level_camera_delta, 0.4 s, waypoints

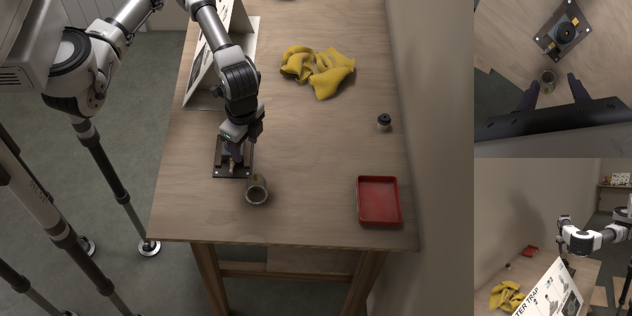R -43 934 677, 0 100 -1, 57 1 82, 56. Base. Camera 1880, -5 82 57, 100 7 0

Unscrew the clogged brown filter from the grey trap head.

R467509570500536500487 B500500500
